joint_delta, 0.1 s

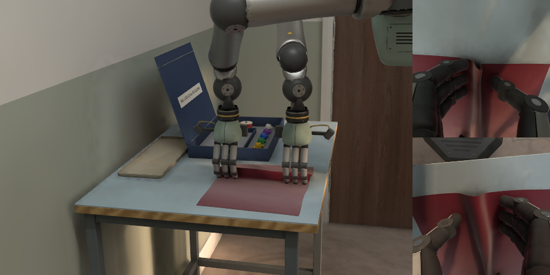R joints 84 -15 -117 96 -64 -8 104, 310 123 17, -1 1 -100, -12 99 1, 54, tips 0 -38 144, 23 34 146, 0 34 146, -23 34 146. L joints 87 26 -118 95 -61 -5 -105, 496 145 16, 0 1 -100, 11 -99 -1, 29, tips 0 20 142, 23 -26 145, 0 -26 145, -23 -26 145. Torso joints 782. Base. Camera -16 1508 535, 37 -88 -28, -92 -38 -4

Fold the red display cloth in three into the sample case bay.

R498503498500505497497468t500525494i500486498m500486498r500486497 L498500499498503500498484t500489497i500510499m500510499r500510499 B500500500
